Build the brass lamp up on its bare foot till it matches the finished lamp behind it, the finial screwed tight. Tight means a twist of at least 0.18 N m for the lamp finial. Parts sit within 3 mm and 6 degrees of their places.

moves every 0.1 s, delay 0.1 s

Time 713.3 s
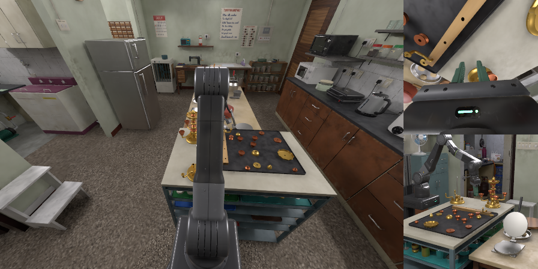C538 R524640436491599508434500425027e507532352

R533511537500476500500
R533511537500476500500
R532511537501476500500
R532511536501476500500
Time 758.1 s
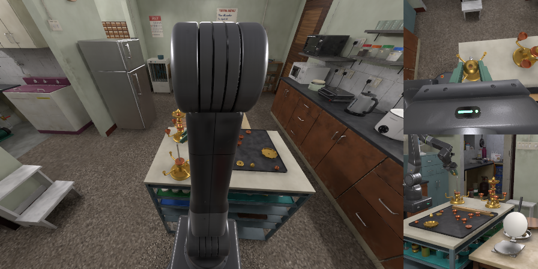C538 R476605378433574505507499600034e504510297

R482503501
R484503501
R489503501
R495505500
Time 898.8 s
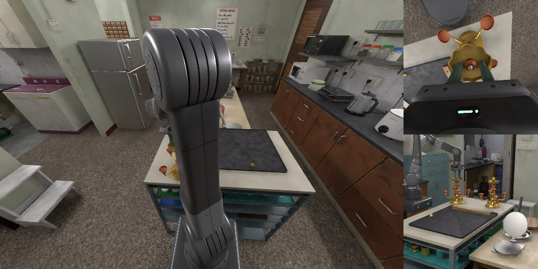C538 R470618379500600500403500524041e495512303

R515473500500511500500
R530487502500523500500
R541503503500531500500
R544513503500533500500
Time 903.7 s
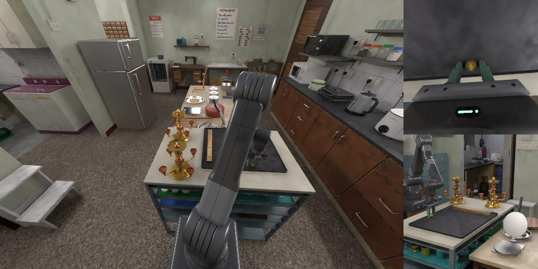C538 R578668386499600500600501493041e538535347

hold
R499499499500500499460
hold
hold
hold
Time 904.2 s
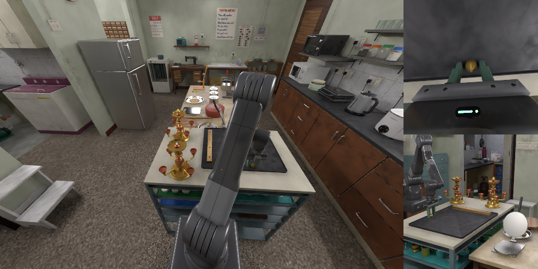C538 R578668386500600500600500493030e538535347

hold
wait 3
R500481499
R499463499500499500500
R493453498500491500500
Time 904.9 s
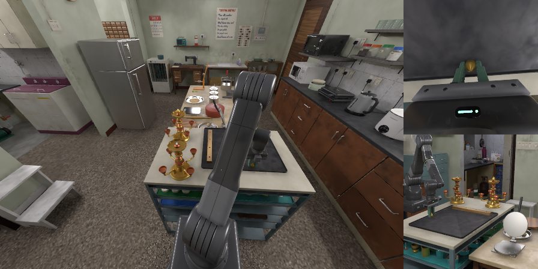C538 R578665386500600500600500493025e537534345

R488454498500481500500
R483463499500472500500
R479475498500467500500
R478483498500464500500
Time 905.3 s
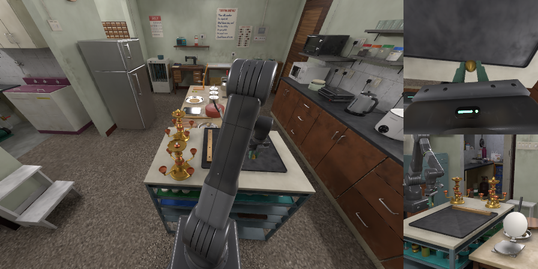C538 R574646386501600500598499519025e529525335

R479487498500464500500
R479490498500464501500
R478490498500464501500
R478490497500464500500
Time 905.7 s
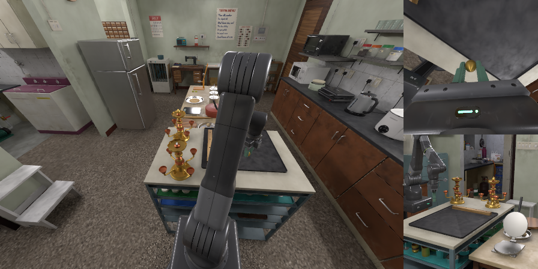C538 R565641385500600501574499567025e523521330

R478490497500464500500
R479490497500464500500
R479491498500464500500
R479491498500464500500
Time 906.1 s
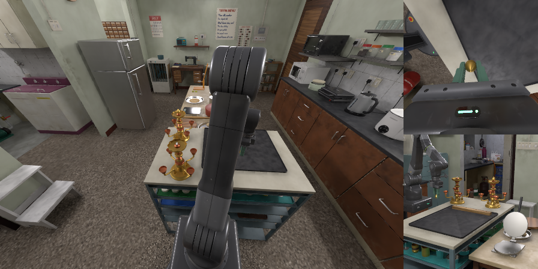C538 R556637384500600500528499596025e518518325

R479490498499464500500
R479490497500463500500
R479491497500464500500
R478491498500464500500
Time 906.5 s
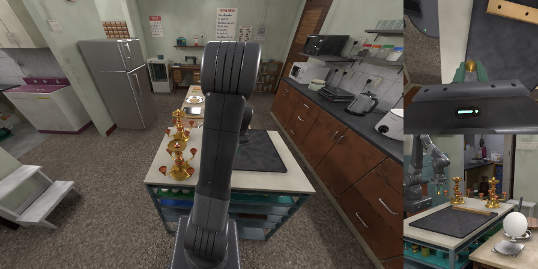C538 R547633384500600500473500596025e513516320

R478490498500464500500
R479490498500464500500
R479490498500464500500
R479491498499464500500
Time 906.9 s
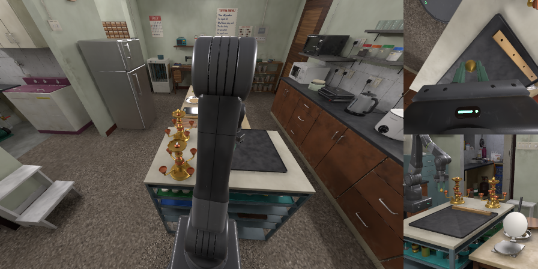C538 R538629383501600501427500568025e509514315

R479490498499464500500
R480490498500464501500
R481491497500466501500
R488495498500479500500
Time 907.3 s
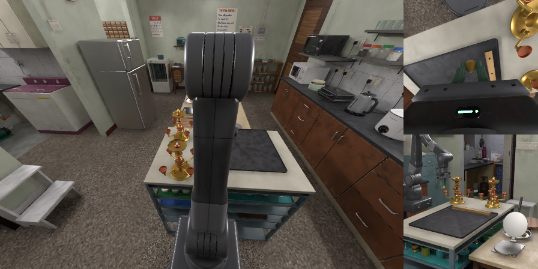C538 R529625383500600500402500520025e506513310

R496498499500493500500
hold
hold
hold
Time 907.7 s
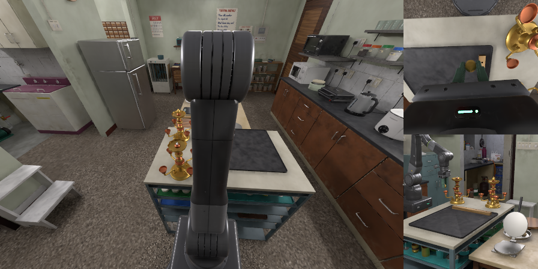C538 R526623382500600500400500501025e505512309

hold
R500500500
hold
hold
R500500499
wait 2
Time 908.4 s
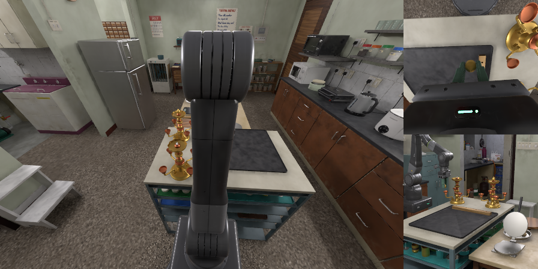C538 R526624382500600500400500502025e505512309

R491496499500484500500
R482492498500469500500
R479490497500464500500
R479490498500464500500
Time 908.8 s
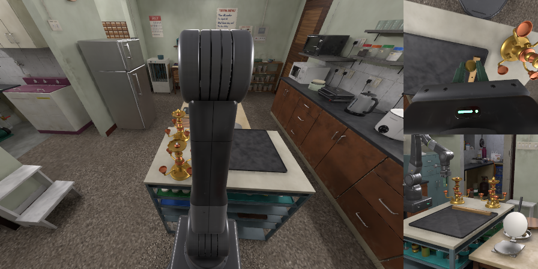C538 R521622382500600500404500472025e504512307

R479490498500464500500
R479490498500464500500
R480490498500464500500
R480491498500464500500
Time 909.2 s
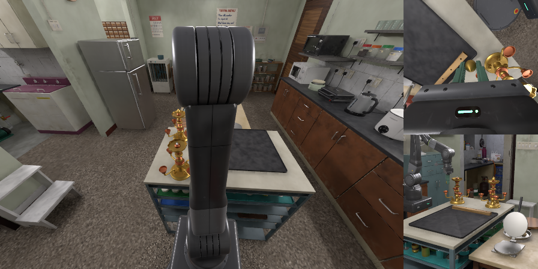C538 R512618382501600500433501426025e503511303

R479491498500464501500
R479490498500464501500
R479490498500464500500
R479491498500464500500
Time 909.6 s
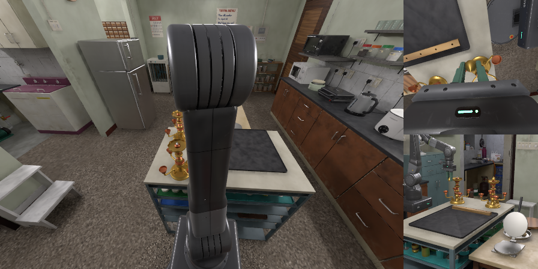C538 R503614381500600500481501402025e502511300

R479491498500464500500
R480491498500464500500
R480491498500464500500
R480490498500464500500
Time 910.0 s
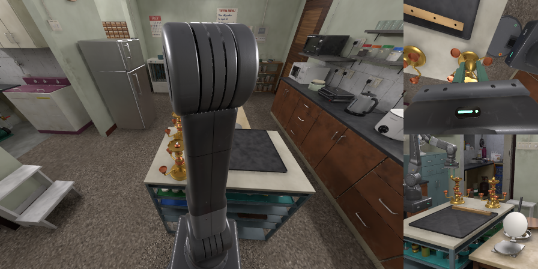C538 R494610380501600501535500406025e501510298

R479490498499463500500
R479491498499463501500
R480491498500464501500
R480491498500464500500
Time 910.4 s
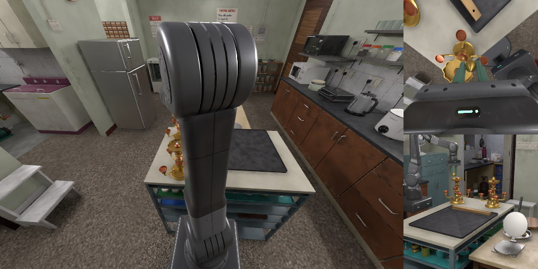C538 R485606380500600500579500439025e500510297

R479490498500464500500
R479491498500464500500
R480491498500465501500
R481491498500466501500
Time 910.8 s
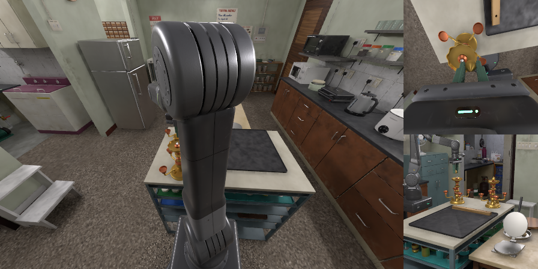C538 R475602379501600500599499489025e500510296

R485493499500473500500
R490495499500481500500
R495497499500490500500
hold
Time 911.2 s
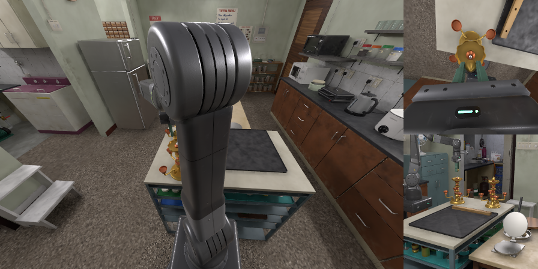C538 R469599379500600501597499526025e499510296

hold
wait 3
R502499500
hold
hold
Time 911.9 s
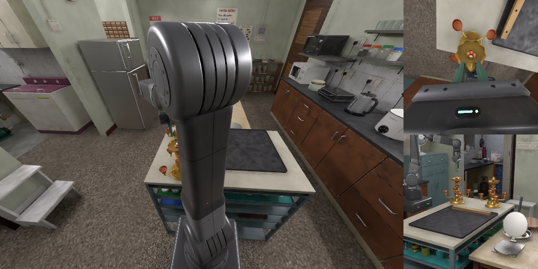C538 R469599379501600501597499526025e499510296

hold
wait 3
R500511499499500500500
R500522498498500500500
R500524499
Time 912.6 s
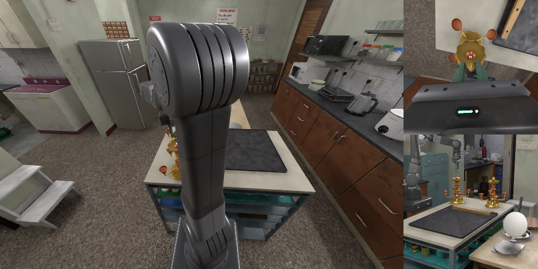C538 R469603379501600500597500526025e498511297

R501520499
R501515499
R501511499
R500507500
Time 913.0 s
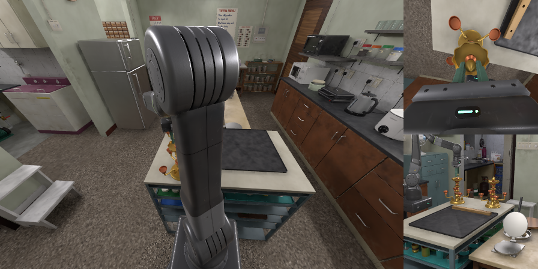C538 R470611378501600499597500526025e496511301

R501504500
hold
R500501500
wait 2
R501501500500524501500
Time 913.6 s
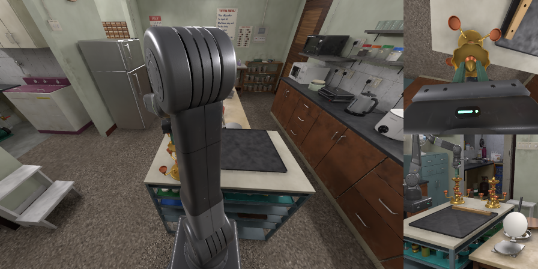C538 R469612379501600499597500526025e496511302

R501501500500549501500
R501501499500559500500
R501501499500560500500
R501501499500560500500
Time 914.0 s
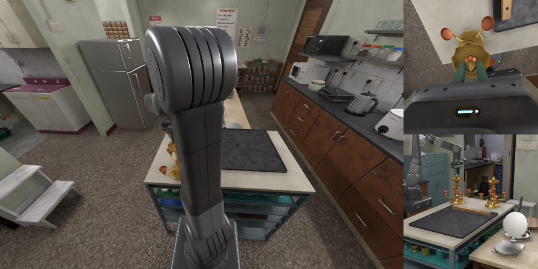C538 R470612379499600499595500469025e496511301

R501501499500559500500
R501501499500559500500
R501501499500560500500
R501501499500560500500
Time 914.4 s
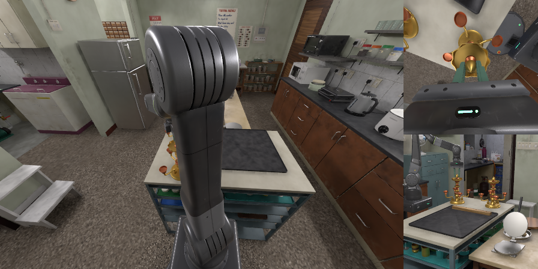C538 R469612379498600500537500407025e496511301

R501501498500559500500
R501501498500559500500
R501501498500560500500
R501501498500560500500
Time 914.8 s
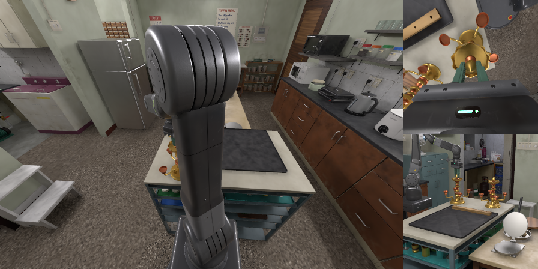C538 R469612379499600501451500413025e497511300

R501501498500560500500
R500501498500560500500
R500501498500560500500
R500501498500559500500
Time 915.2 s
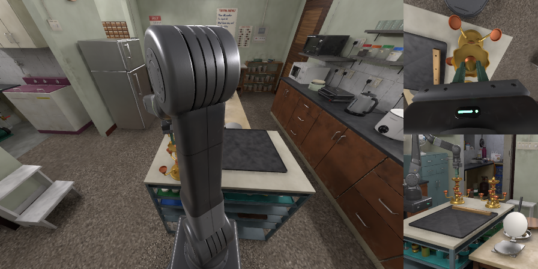C538 R469612379500600502401500484025e496511300

R500501498500559500500
R500501498500560500500
R500501498500560500500
R500501499500559501500
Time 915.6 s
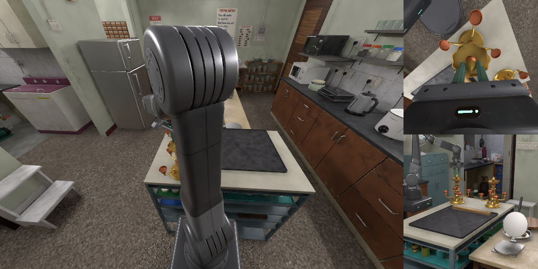C538 R469613379502600501425500566025e496511300

R499501499500559501500
R500501499500560500500
R500501499500560500500
R500501499500560500500
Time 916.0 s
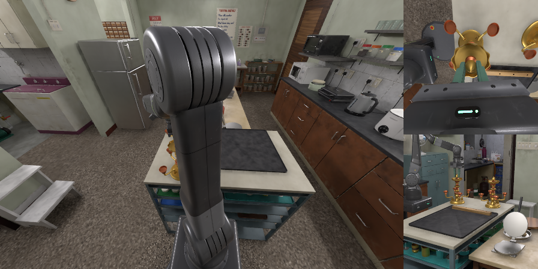C538 R470613379502600500504500600025e495511301

R500501499500556500515
R500501500500535500508
R500501500500513500500
hold
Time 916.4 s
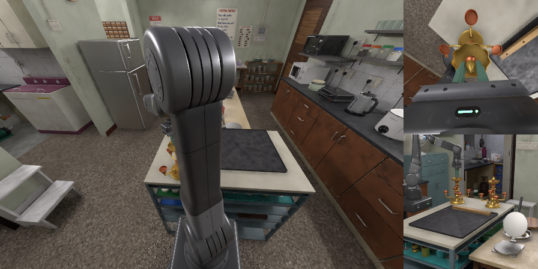C538 R470613379501600499570500571025e495511302

hold
hold
hold
hold
R501500499500475500500
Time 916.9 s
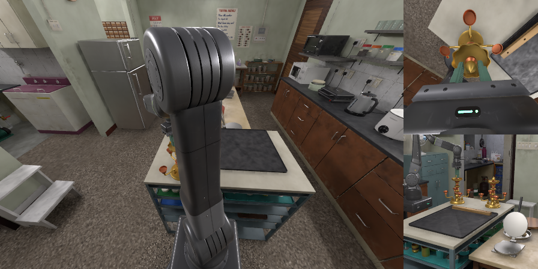C538 R470613379501600499572500570033e495511302

R501500499500450500500
R500499500500442500500
R500499500500441501500
R501500500500441501500
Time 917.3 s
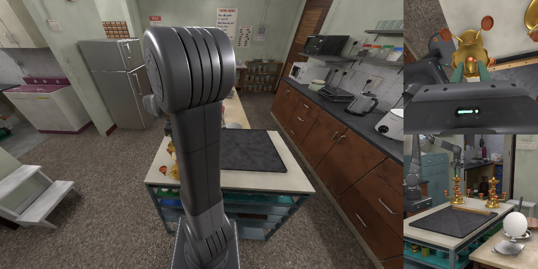C538 R469613379502600500511500599033e495511302

R501500499500441500500
R500500499500441500500
R500500500500441500500
R501500500500441500500
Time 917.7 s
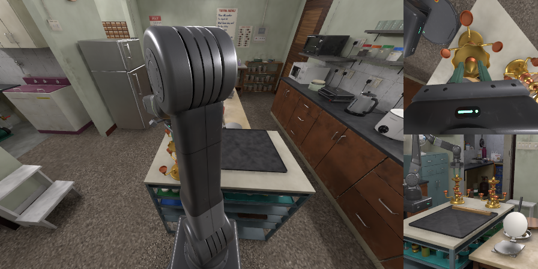C538 R469613379501600501437500578033e496511301

R501500500500441500500
R500499499500441500500
R500499499499440500500
R501500499499440500500
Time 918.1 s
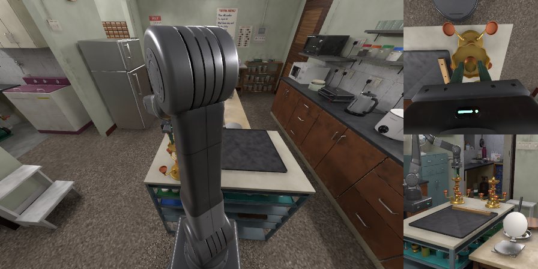C538 R469613379500600501401500489033e496511301

R501501500500441500500
R500500500500441500500
R500499499500441500500
R501500499500441500500
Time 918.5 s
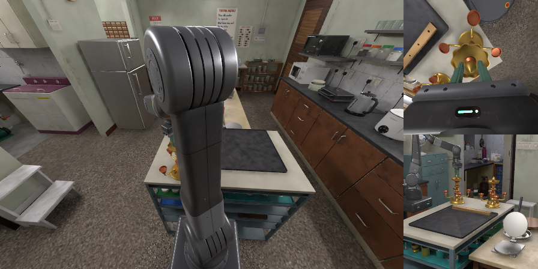C538 R469613379499600500446500416033e496511301

R501500499500441500500
R500500499500441500500
R500500500500441500500
R501500500500441500500
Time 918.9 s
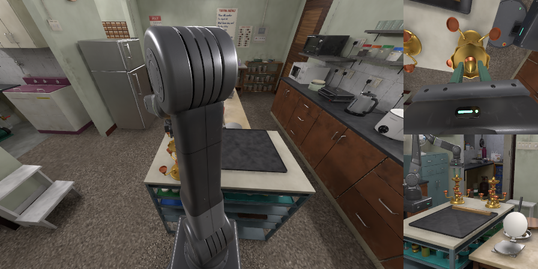C538 R469613378499600500532500405033e496511301

R501499500501441500500
R501499499501441500500
R501500499500441500500
R500500499500441500500
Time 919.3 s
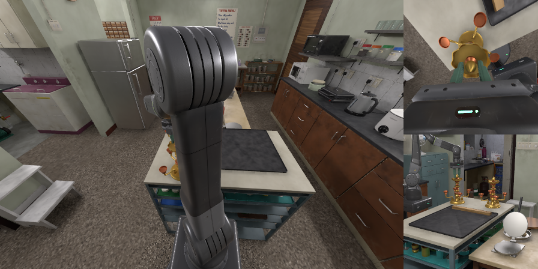C538 R469613378500600500594500465033e496511301

R500500500500445500467
R501499499500465500500
hold
hold
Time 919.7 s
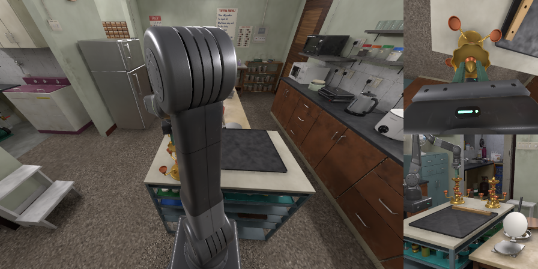C538 R470613378500600500596500528025e496511301

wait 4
R500499499
hold
hold
R500499499501524500500
R500499499501549500500
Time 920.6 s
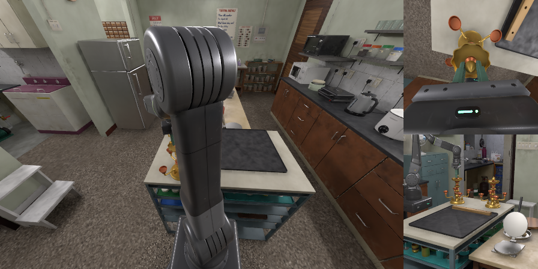C538 R469613378500600500597500524024e496511301

R500499498500558500500
R500499498500559500500
R500499498500560500500
R500499498500560500500
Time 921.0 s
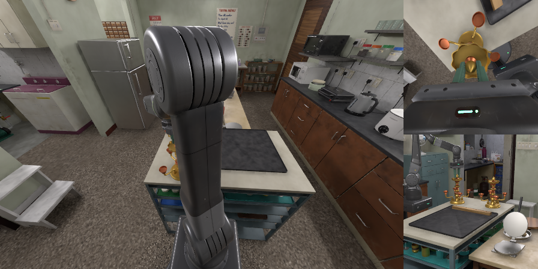C538 R469613378500600500581500441024e496511301

R500499498500559500500
R500499498500559500500
R500499498500559500500
R500499498500559500500
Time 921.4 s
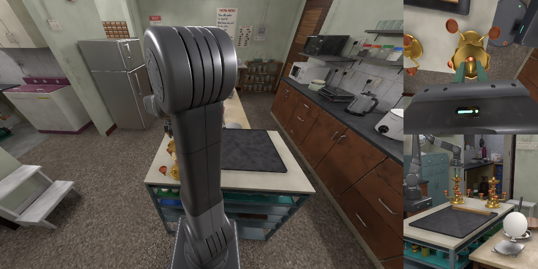C538 R469613378500600500505500400024e496511301

R500499498500559500500
R500499498500559500500
R500499498500560500500
R500499498500560500500
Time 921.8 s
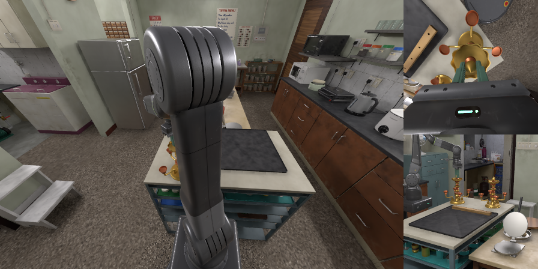C538 R469613378500600500426500433024e496511301

R500499498500559500500
R500499498500559500500
R500499498500559500500
R500499498500559500500
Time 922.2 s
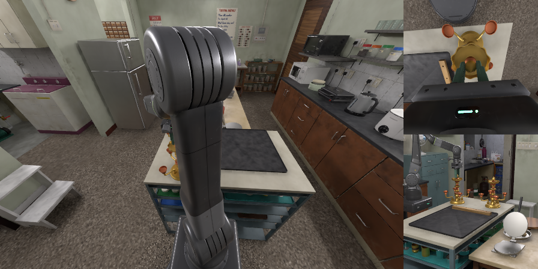C538 R469614378500600500401500516024e496511301

R500499498500560500500
R500499498500560500500
R500499498500559500500
R500499498500559500500
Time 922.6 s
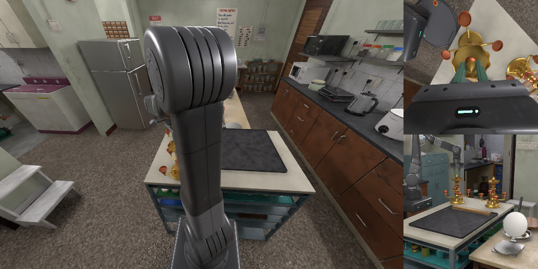C538 R469614378500600500451500587024e496511301

R500499498500559500500
R500499498500559500500
R500499498500559500500
R500499498500555500515
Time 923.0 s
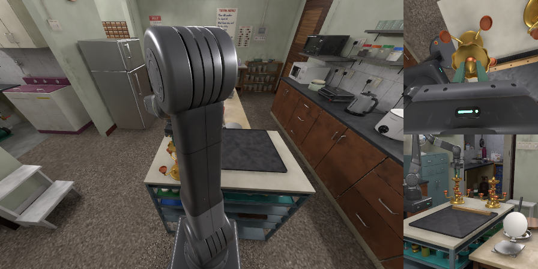C538 R470614378500600500536500593024e496511301

R500499498500535500508
R500499498500513500500
hold
hold
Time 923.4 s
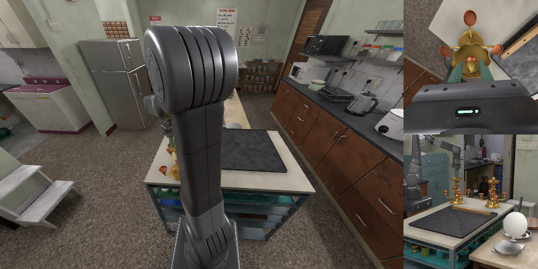C538 R469613378500600500572500570038e496511301

hold
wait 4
R500500501
hold
hold
